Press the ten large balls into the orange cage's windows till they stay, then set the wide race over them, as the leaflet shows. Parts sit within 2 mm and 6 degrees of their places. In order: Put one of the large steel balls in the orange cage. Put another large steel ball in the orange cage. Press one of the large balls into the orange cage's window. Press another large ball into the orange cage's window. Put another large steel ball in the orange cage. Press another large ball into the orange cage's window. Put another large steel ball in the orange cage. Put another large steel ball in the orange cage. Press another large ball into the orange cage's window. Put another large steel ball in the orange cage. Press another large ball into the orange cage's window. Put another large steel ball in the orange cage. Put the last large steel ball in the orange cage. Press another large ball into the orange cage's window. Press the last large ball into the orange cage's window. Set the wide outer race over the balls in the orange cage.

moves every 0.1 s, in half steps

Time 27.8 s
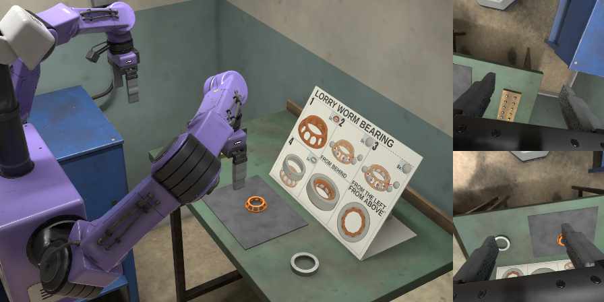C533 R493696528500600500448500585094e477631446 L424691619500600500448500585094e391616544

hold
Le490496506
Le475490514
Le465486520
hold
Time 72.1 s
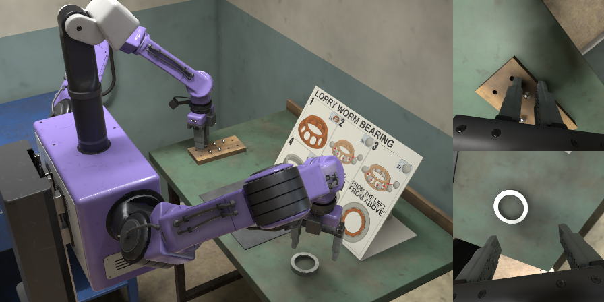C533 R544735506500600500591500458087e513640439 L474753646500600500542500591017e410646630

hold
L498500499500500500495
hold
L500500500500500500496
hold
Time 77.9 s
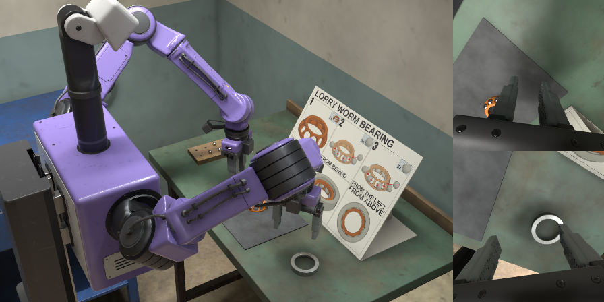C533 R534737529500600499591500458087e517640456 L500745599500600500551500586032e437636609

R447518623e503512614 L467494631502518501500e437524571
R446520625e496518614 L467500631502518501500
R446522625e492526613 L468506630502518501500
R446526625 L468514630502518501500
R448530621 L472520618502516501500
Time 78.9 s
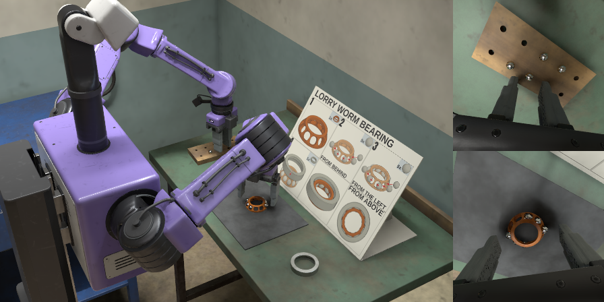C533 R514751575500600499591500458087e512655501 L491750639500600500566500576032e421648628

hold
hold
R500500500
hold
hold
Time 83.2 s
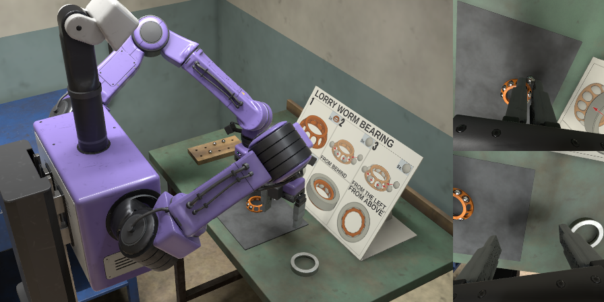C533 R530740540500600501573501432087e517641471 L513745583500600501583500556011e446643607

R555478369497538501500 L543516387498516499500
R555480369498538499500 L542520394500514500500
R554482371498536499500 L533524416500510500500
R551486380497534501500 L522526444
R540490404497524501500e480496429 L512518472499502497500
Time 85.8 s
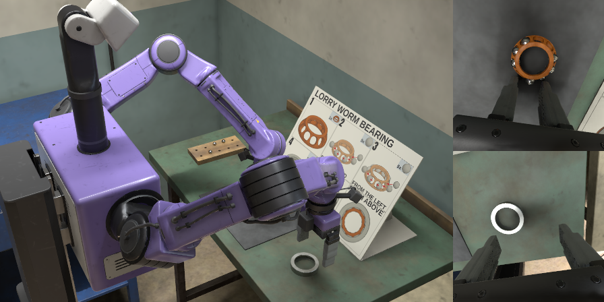C533 R544735506500600500549500413087e512638441 L519755566500600500587500549032e458650594

L499472502e490490511
L487458521
L471454553
L453462588
L443472608
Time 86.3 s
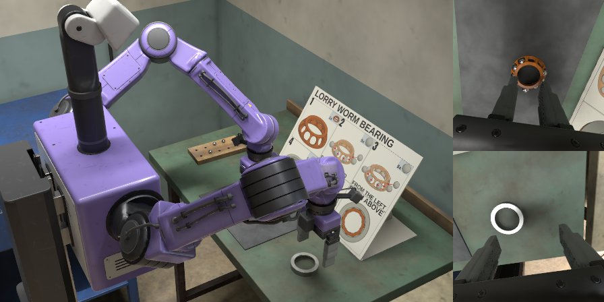C533 R544735506500600500549500413087e512638441 L514746576501600500587499549032e451645601

R499498502 L437482616499500502500
L436488618e423488573
L436492618e421496572
L436496618e421502568
L436500618e420504561
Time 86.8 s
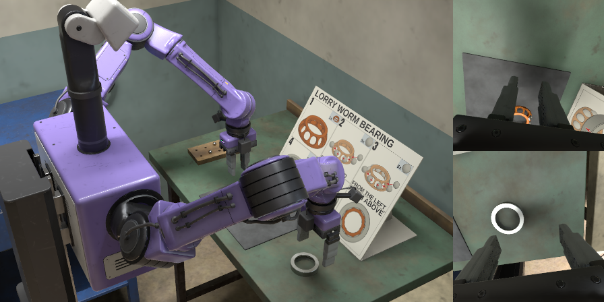C533 R544735506500600500549500413087e512638441 L500744601500600500587500549032e434642617

L436502618e421510554
L434504617e421514550
L436506618e421518545
L437510616e426524541
L438516614e432528537
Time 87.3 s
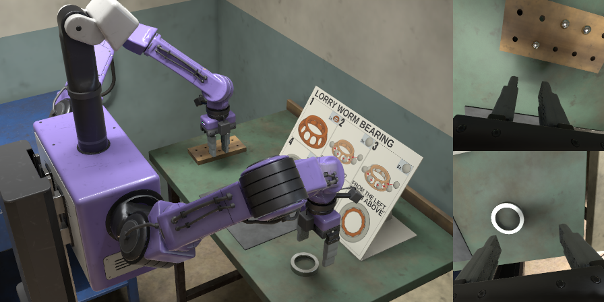C533 R544735506500600500549500413087e512638441 L486745627500600500587500549032e417645628

L446522598e444528530
L460526574
L476524544
hold
L497504505
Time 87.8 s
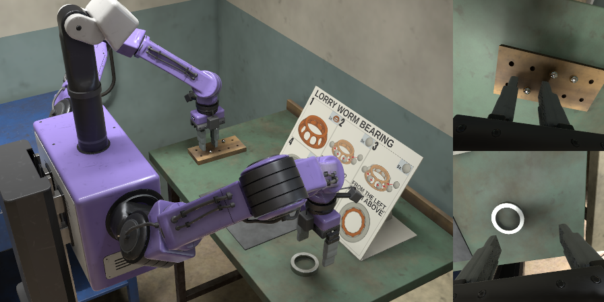C533 R544735506500600500549500413087e512638441 L480750640500600500587500549032e409650632

hold
hold
hold
L500512500500500500495
L500522500
L500522500500500500495
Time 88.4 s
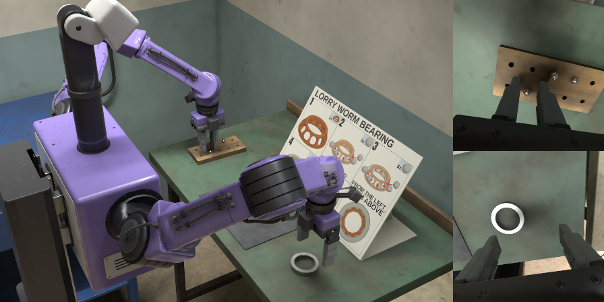C533 R544735506500600500549500413087e512638441 L480751640500600500587500549027e410651633

hold
L500502500500500500495
hold
L500500500500500500495
L500500500
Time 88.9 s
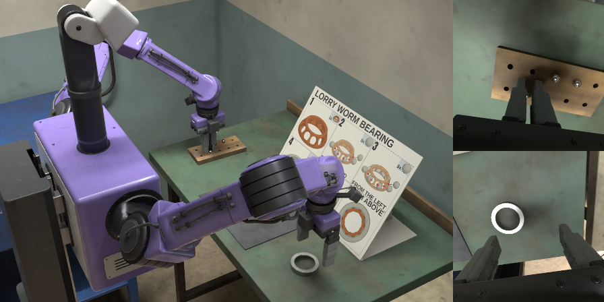C533 R544735506500600500549500413087e512638441 L480753640500600500587500549012e410651633

L500500500500500500496
hold
hold
L502482496
L506466488500500500497
L523456458
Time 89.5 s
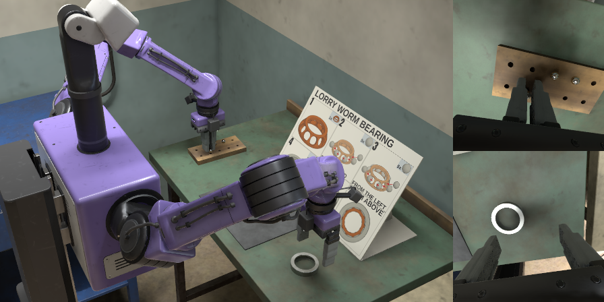C533 R544735506500600500549500413087e512638441 L480750639500600500587500549011e410650632

L538458425e530470477
L554470397e551470470
L559480387
L563492384
L562498381
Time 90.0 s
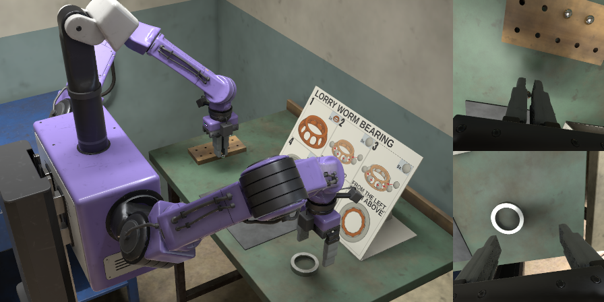C533 R544735506500600500549500413087e512638441 L491744619499600500587500549011e421643625

L562504381
L562510381e582498449
L562516386e580506448
L558524395e577514449
L544528417e563516456
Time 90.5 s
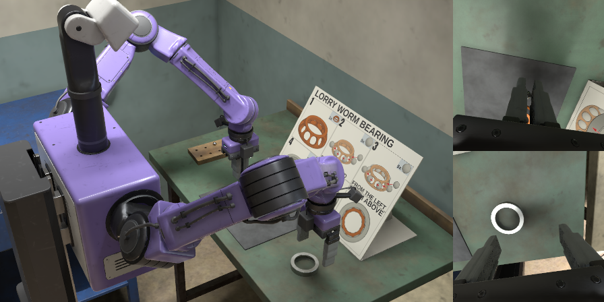C533 R544735506500600500549500413087e512638441 L504747594499600500587501549011e439643613

L529530443e544518471
L514520471
hold
L502502501
hold
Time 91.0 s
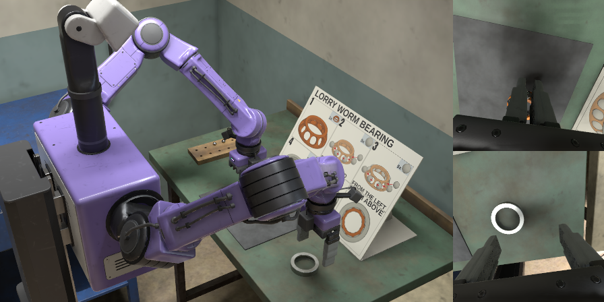C533 R544735506500600500549500413087e512638441 L508750586500600500587500549011e445645609

hold
L502510496
L504518493
L505520491
L506516492501500498500
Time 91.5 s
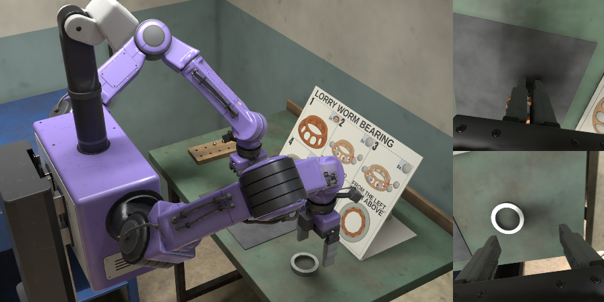C533 R544735506500600500549500413087e512638441 L509753585499600500587501549011e447646609

L506510492
L505508491
hold
hold
hold
